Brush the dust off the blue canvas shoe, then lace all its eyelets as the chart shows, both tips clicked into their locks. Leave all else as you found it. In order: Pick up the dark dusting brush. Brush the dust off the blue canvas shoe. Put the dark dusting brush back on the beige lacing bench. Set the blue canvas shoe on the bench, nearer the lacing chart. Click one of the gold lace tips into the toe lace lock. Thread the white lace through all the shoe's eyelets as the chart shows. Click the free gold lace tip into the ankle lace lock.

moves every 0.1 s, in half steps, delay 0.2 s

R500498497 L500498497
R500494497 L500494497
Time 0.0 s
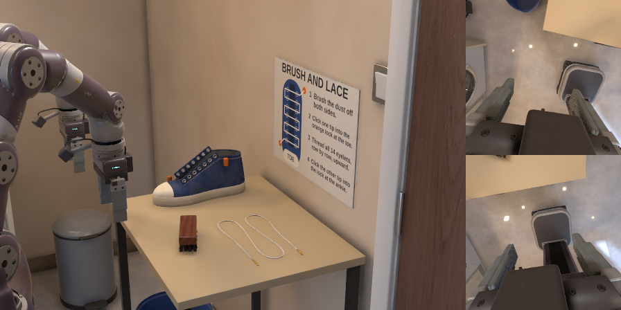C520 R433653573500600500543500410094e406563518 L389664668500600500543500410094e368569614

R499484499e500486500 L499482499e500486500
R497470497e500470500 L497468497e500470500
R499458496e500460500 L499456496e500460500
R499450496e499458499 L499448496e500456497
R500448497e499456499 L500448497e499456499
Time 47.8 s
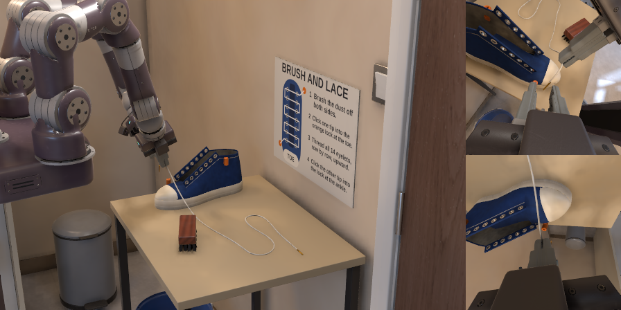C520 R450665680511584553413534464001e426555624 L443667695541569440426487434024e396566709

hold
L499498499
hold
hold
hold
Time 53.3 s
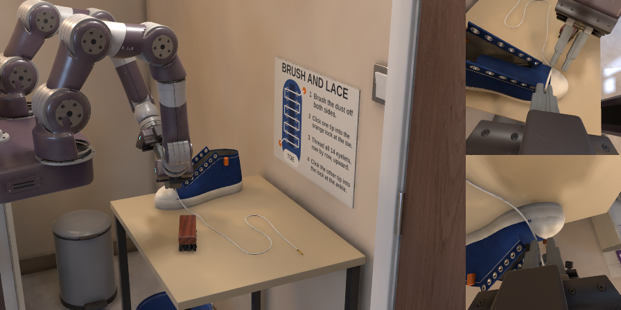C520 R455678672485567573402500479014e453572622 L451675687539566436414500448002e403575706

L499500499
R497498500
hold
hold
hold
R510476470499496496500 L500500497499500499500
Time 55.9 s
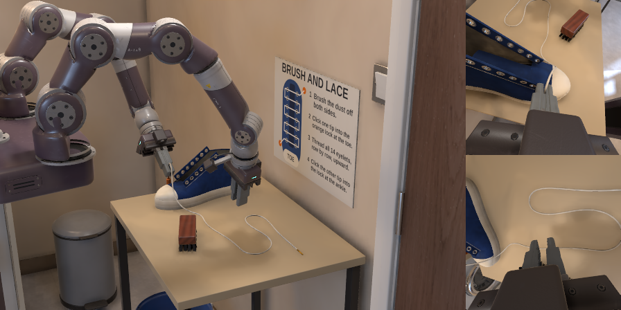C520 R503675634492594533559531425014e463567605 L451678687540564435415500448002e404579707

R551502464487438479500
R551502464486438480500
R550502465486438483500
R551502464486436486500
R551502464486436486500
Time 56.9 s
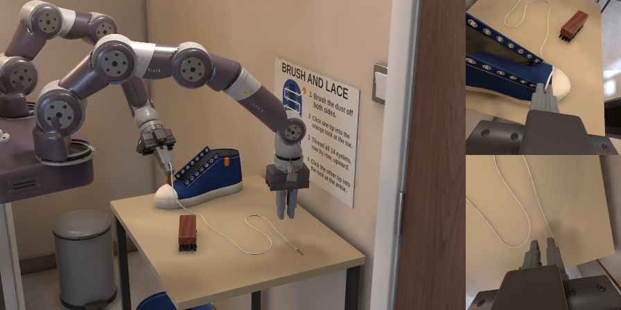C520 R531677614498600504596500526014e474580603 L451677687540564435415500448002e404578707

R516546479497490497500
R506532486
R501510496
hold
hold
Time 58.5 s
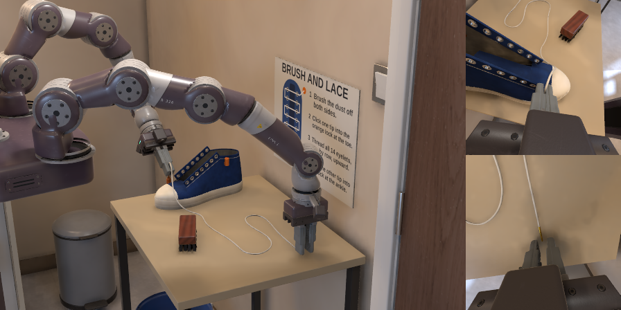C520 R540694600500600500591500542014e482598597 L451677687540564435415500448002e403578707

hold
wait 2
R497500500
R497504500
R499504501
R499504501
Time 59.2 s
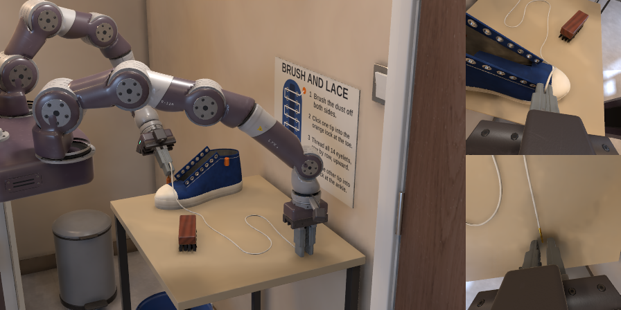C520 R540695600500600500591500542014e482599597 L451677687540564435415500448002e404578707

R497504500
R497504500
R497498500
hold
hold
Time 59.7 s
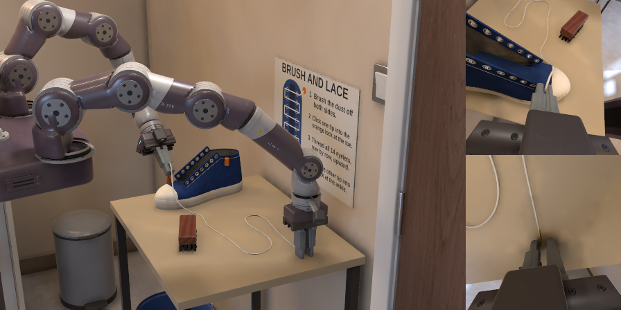C520 R540696600500600500591500542014e482601597 L451677687540564435415500448002e404578707

hold
hold
hold
R497498500500500500493
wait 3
R499498499500502500495
hold
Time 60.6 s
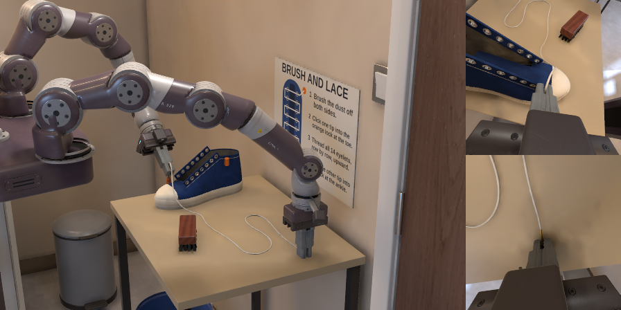C520 R540696600500600500591500542005e482601597 L451677687540564435415500448002e404578707

hold
hold
R487462496 L497502500
R477424489 L497506500500500500510
R473408487
R472414488 L496498501
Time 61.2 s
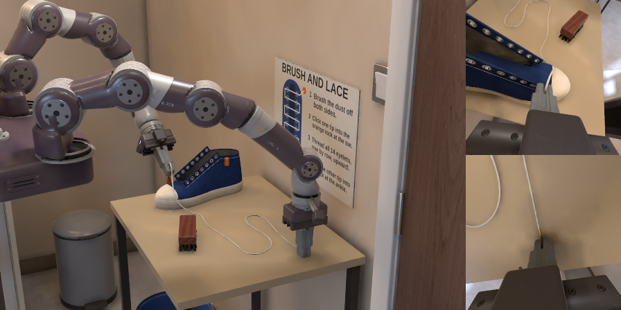C520 R540694600500600500591500541002e482597597 L452678687540564435415500448002e404578707

R469428497500502503500 L493488510
R462444507503506503500 L487478521
R457462517504514504500e486470500 L481472527e491474520
R456476524506522506500e487492504 L480470528500498503500e500466525
R453486529507524507500e487498504 L487474515494488517503e506466514
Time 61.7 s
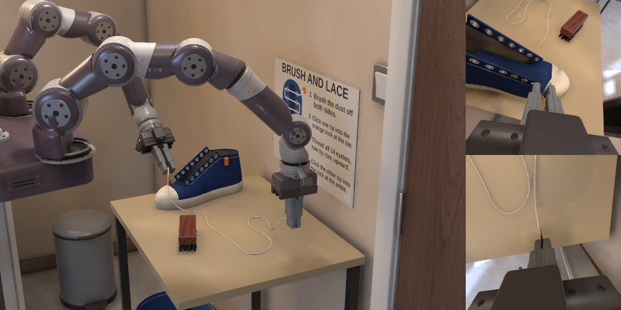C520 R532674598500600501592499539002e476575595 L450676689540564435415500448012e402577708

R450492532507524507500 L497480500490474532500
R449496534507524507500 L503484489488466542500
R447496532507524507500 L504484484487462547500
R447496532507524507500 L506482483487460547500
R449496534508524509500 L507484484490458547500
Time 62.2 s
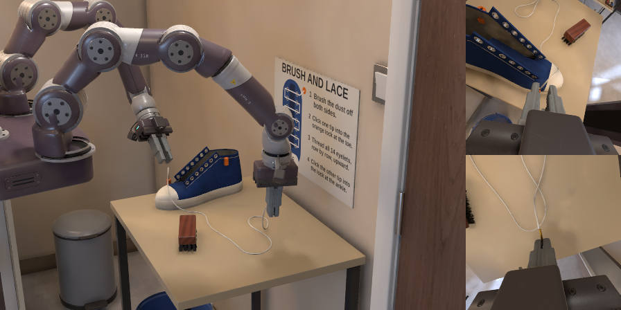C520 R520671606496600507598503518002e469569597 L448670692537569437427480435015e403568710

R450496535507524510500 L506484483491458545500
R449498534506524509500 L507484482490456544500
R449498534506524509500 L506484483491456542500
R449496534507524510500 L506484483491456542500
R450496535506524511500 L506484483494454542500
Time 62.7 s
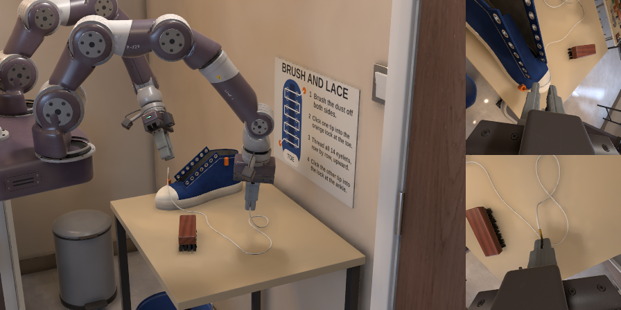C520 R507671615491599515599509496002e464564600 L451666687529577443473450418015e406560703

R452496534506524511500 L507484484494452542500
R450496532506522511500 L507484484494452540500
R449496534504522510500 L504486484497454537500
R449496534504524510500 L501490490498472524500
R449496534506524511500
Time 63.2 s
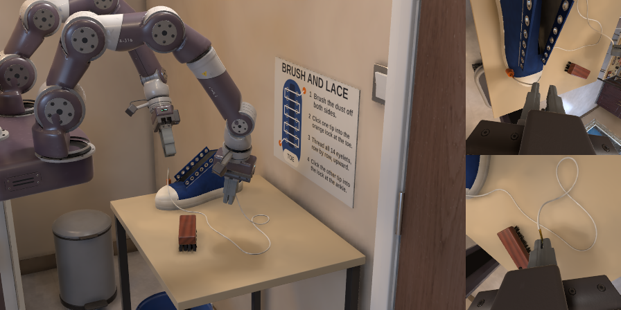C520 R494670624486597522595519475002e459560603 L453662683521584449530445422015e408554697

R452496534504522513500
R452496534504522513500 L497498500499500499500
R450498532504522513500
R450496532504522513500 L499498499
R450496532504522513500
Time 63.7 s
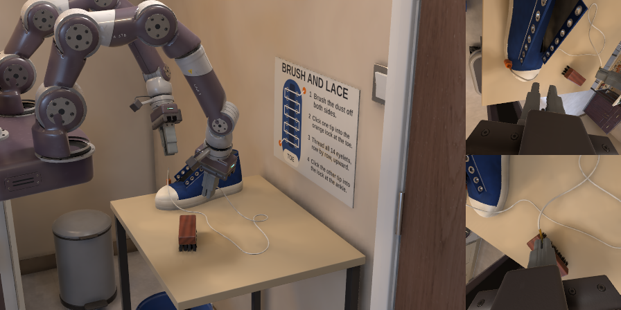C520 R481670634482594529584530456002e455557606 L453661682518585451546449427015e409553695

R450496535504522513500
R450496535504522513500
R450496532503522514500
R450496532503522514500
R452498534503520514500
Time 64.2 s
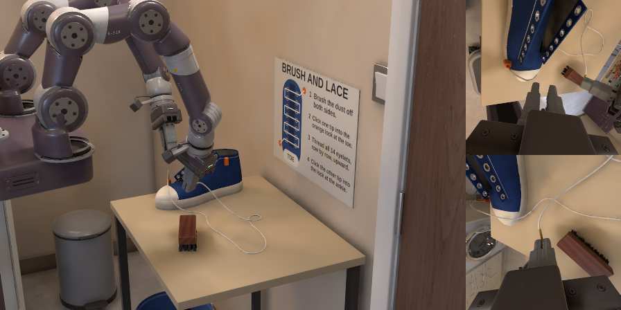C520 R468670643478591536569540440002e450556610 L454661682518585451545448427015e409553695

R453498535503520514500
R454498536503520514500
R459500538503514511500
R462502541503508506500 L499500499
R463504545 L496510490
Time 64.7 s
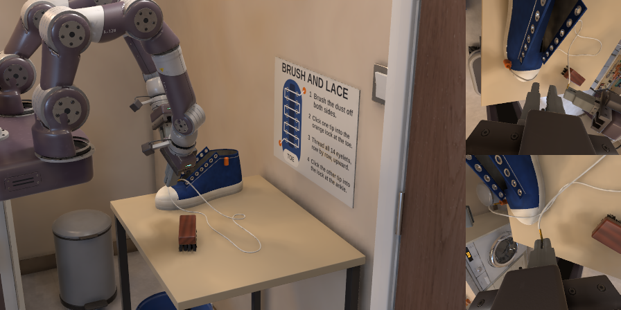C520 R455669652474587541550549429002e446556614 L453661682518585451545448427015e409553695

R464504546 L493520482
R467506546 L493524479
R471506545 L492526477
R483502528 L493526476
R493498510 L493522479
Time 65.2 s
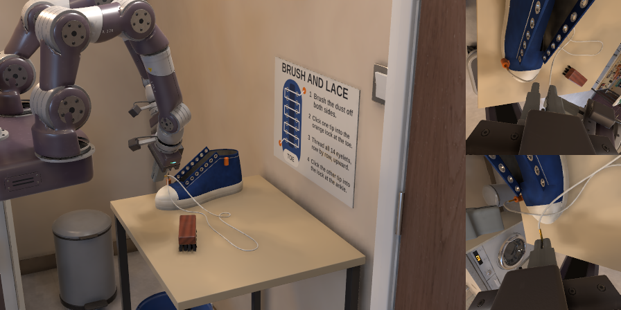C520 R446671665473586543546551427002e440558622 L453665679518585451546448428015e411555694

L496512487
L497504494
R499500499500500500500
hold
hold
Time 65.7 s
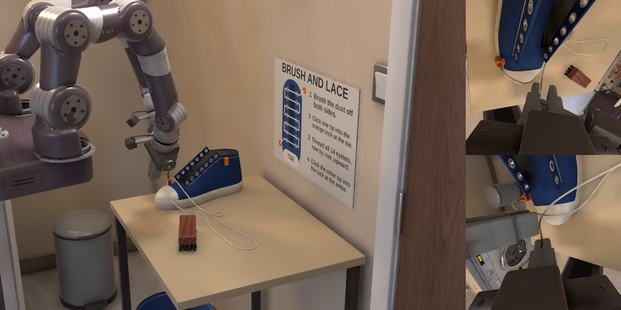C520 R444672668473586544546551428002e439558624 L452670675518585451545448427015e412558692

hold
L494504497499498501500
L490510493499496504500
L490512490
L494512489
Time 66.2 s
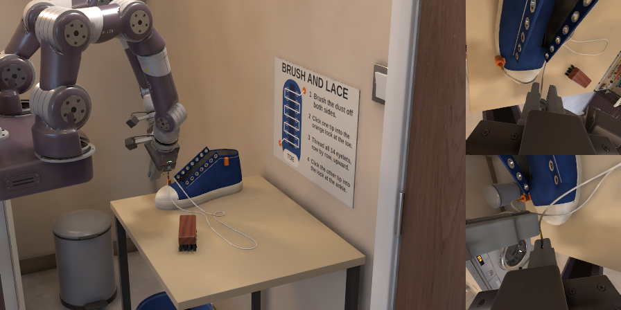C520 R443672668473586543546551428002e439559624 L451671674518585451547448428015e413559693

L496506493
hold
L499498499
hold
L499500499500500500485
hold
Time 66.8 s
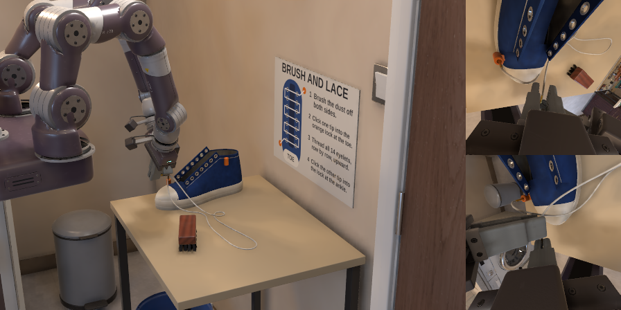C520 R444672668473586543546551428002e439559624 L450673673518585451548449429015e413560692

hold
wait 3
R499498499500500500510
hold
hold
hold
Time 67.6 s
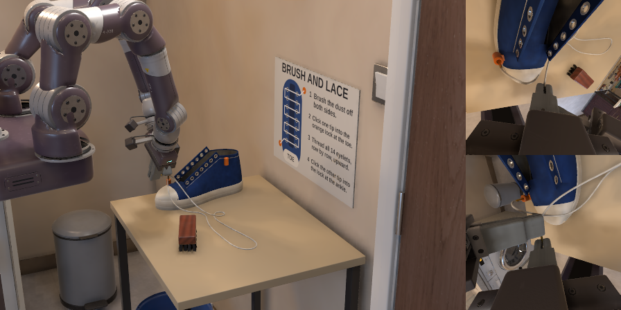C520 R444672668473586543546551428007e439559624 L450673673518585451548449429002e413560692

R503492494
R509482483
R514478480501494496514 L497496506499490507500
R518480487504484490500 L497496517496470518500
R518486499507472484500 L497498525496458527500
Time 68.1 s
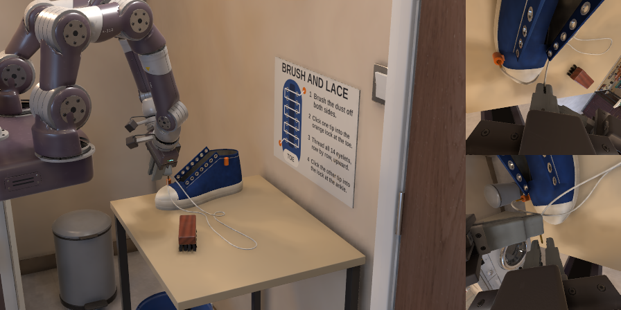C520 R445670667473586543546551428012e439557622 L450673673518585451548449429002e414560692

R521494510509460477500 L496498530496454530500
R524498516512452472500 L496496530496452530500
R524498516512448472500 L497498528496452530500
R523496514512448472500 L496498527498452530500
R524496516510448470500 L496498527498452530500
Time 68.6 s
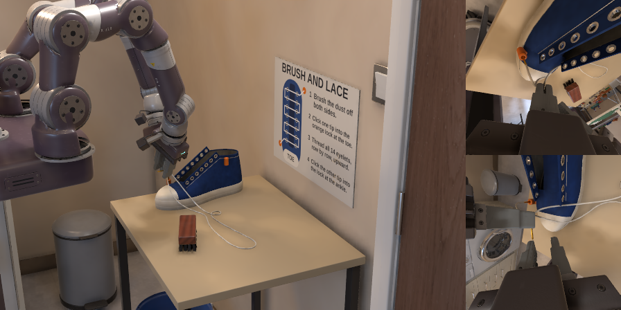C520 R451667667475587542573546449026e439556621 L450672679515587453580461455002e414559695

R524498516510448470500 L497496528497452528500
R523498517510448473500 L497496528497452528500
R523498517510450473500 L496498527498450527500
R524496516509450472500 L496498527498450527500
R523496514507448473500 L496496527498450527500
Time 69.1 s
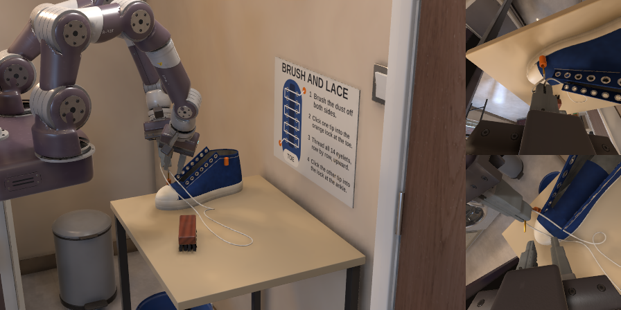C520 R457667671478590539597525496026e440558623 L449672687511589456599486497002e414559699

R521498516509448475500 L497496525500452525500
R518502516507454479500 L497502523498456521500
R511506514504464482500 L500506520494466514500
R506510514503478489500 L500510514489480506500
R496516513503490494500 L501514510484492496500
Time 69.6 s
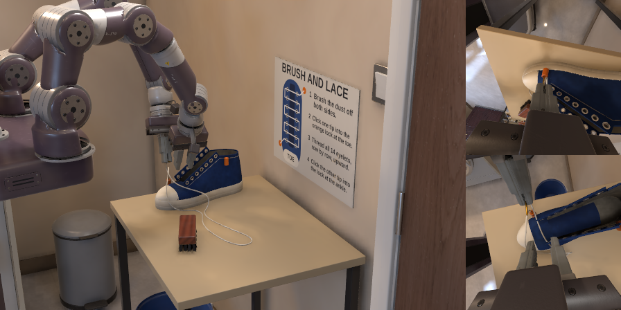C520 R464667676482591536590501543026e441561625 L449672694509591459591509541002e414559702

R490520513 L503518506483498489500
R490520513 L503520506482498487500
R491520511 L501520504482500487500
R490520513 L504518504482500487500
R491516508 L503514503485500490500
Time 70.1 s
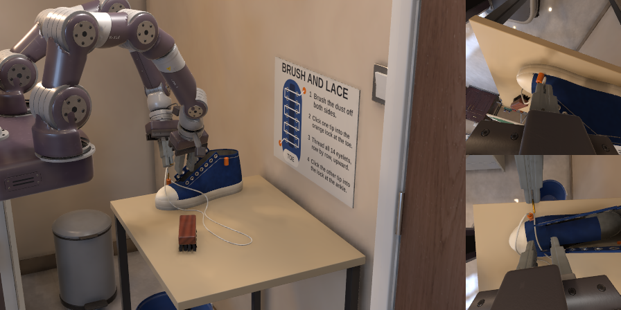C520 R463672680483592535585496553026e441565628 L449676697516584448587514548002e414566710

hold
hold
hold
R499498499
L500502497511500506500
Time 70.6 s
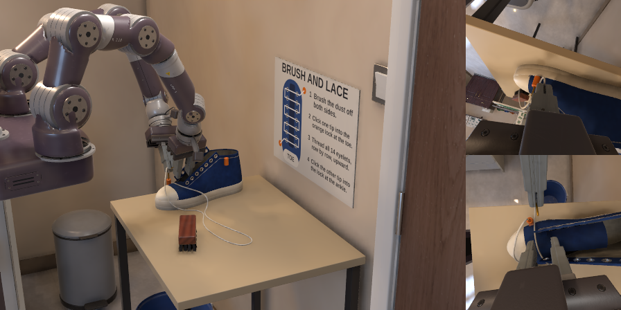C520 R462675682483592536585495553026e441568630 L450680698521577439588513546002e413573715

R499500499499500499500 L501508493531500520500
R500500497 L502510487544498530500
R499500496499500499500 L503508483546498530500
L504504484538500521500
R499500499497500500500 L506500489
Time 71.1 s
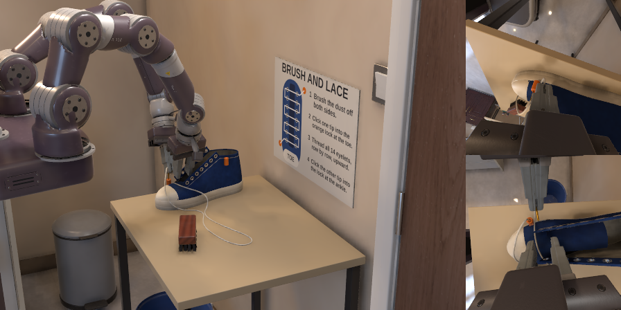C520 R462675682483592535585495552026e441568630 L450681697511588455586515549002e417568707

R500500500496500499500 L506498492506500503500
R499500501 L504496493
L504496490497500497500
R497500497499500499500 L506498486492500494500
L507498484487500493500
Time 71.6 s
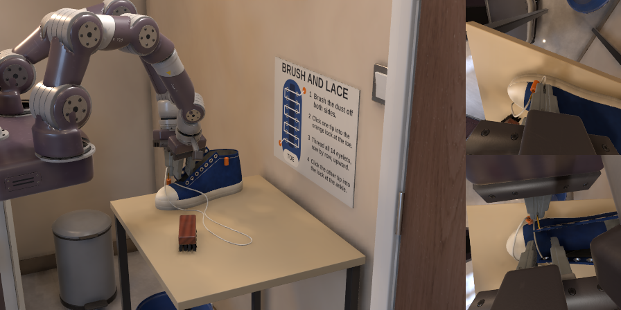C520 R462676682484593533585496553026e441568631 L452682694501596470584515552002e420566698

R499500499499500499500 L507498484486500491500
L506498489489500491500
hold
hold
hold
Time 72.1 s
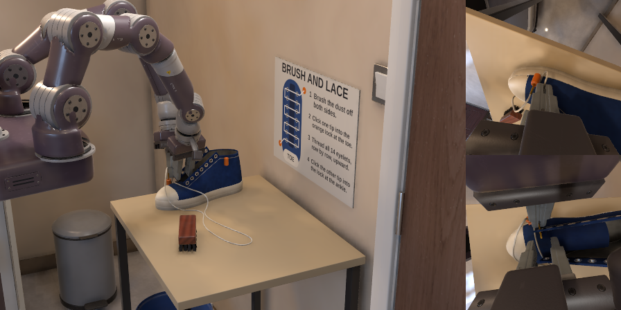C520 R462676682485594532585496553026e441568631 L454682691507592462585514550002e420567700

hold
R494508503497496497484
R493518507494494494500
R491518508496496496500 L499498499
R493514507499498499500
R496508501
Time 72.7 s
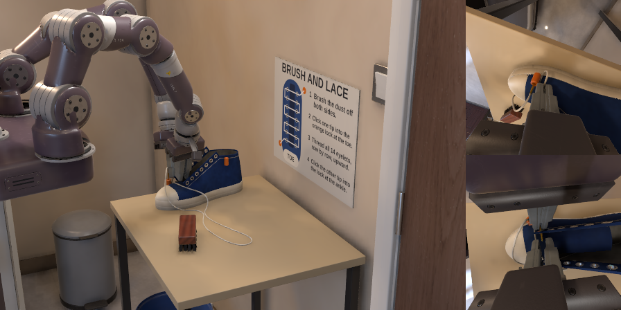C520 R461678683486595529584495555010e441569633 L454682691508592461585514550002e420567700

hold
R499498499
hold
R499498499500500500490
hold
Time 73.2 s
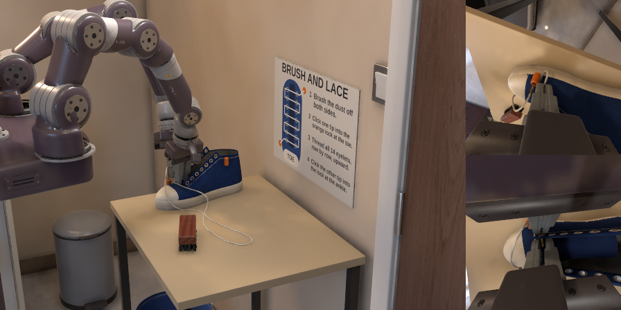C520 R461681684486595529583495555010e441571635 L454682691508592461585514550002e420567700

hold
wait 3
L499498499499500499509
hold
L499498499500500500509
L497498500
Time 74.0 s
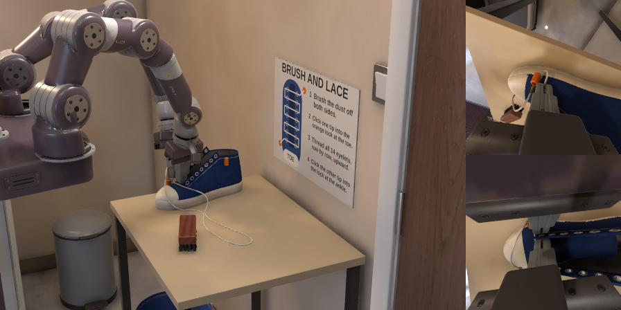C520 R461681684486595529583495555002e441571635 L454682691508592461585514550003e420567700

L493500507500500500509
L489502514
L491504517500500500509
L497502517501500501510
L500500511501500501509
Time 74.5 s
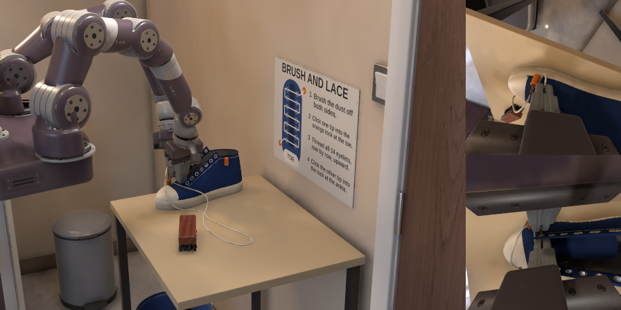C520 R461681684486595529583495555002e441571635 L453682692508591460585514550003e419568701

R499498499 L501500504
hold
L500498500
hold
hold
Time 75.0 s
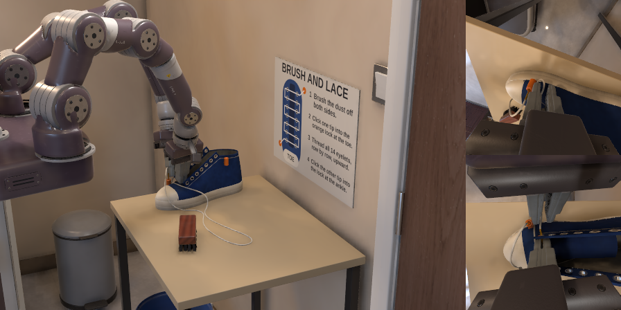C520 R461681684486595529583495555002e441571635 L454683695507592461585515550012e419569703

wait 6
R503496494497500497500 L499480499
R504494490494500494500 L500462497499500499500
R506492489492500494500 L501464493489500491500
R503492489489500494500 L503476492479500481500
R501492490482500490500 L503484492475498477500
R501490493475500483500 L504484490472498477500
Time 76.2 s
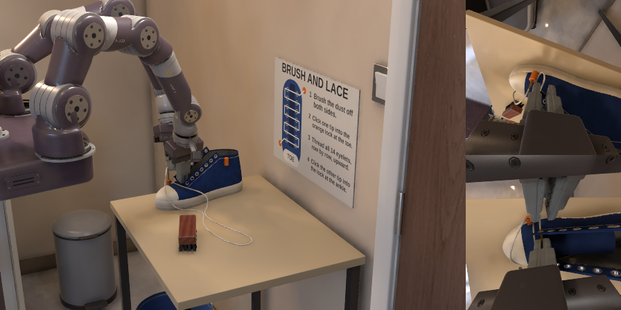C520 R462680682489596525583495556002e441569635 L454677694510590458585514550012e417565703

R503486494469500480500 L504484490472498477500
R503486494469500480500 L503484489476498479500
R503486494480500486500 L500484489486498486500
R501484496 L497486489
R501484496 L497488486497500500500
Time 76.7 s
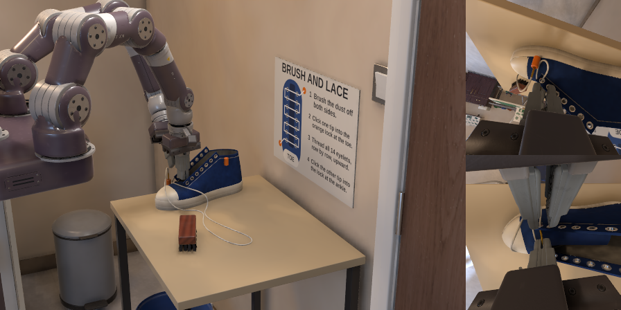C520 R463677680503600503582496556002e437566642 L455673692528574439587508549012e414568710

R500486494503500503500 L499492484501500501500
R499490496518500513500 L500494489515500513500
R497494497534500523500 L499496490528500526500
R500494497541500527500 L503496489534500529500
R501494499542500526500 L504496487537500529500
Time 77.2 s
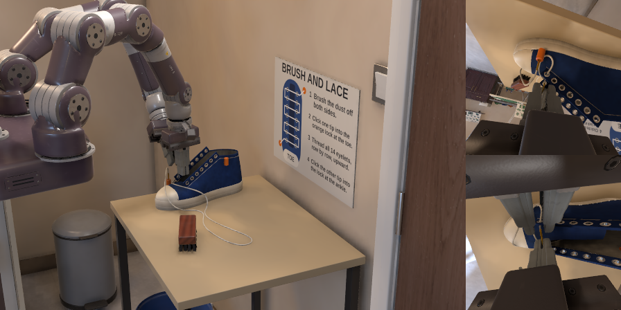C520 R463674680502600505582496556002e437563640 L455671689527575440587508549012e414565707

R500494500544500527500 L503498489538500530500
R499492501542500526500 L503498492535500527500
R500494503527500516500 L501498496523500517500
L500498500
R497498500 L499498501
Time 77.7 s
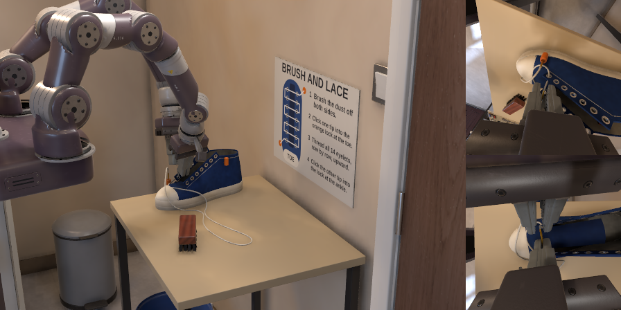C520 R463673680478589540583495555002e444567628 L456670687504594467583515553012e418558693

hold
hold
hold
L500508497499500499500
L501516496
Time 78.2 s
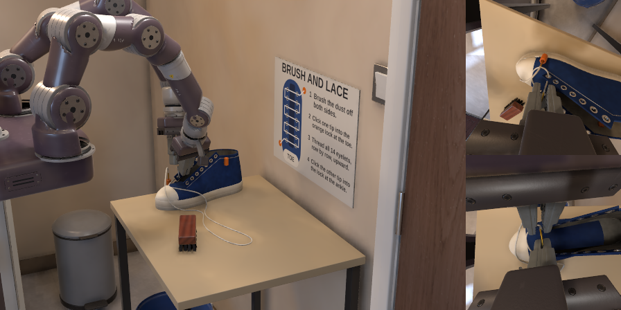C520 R463673680476587544583495555002e445568626 L456670687501596471583515554012e418558691

L501512499499500499500
hold
hold
hold
L497498500500500500488
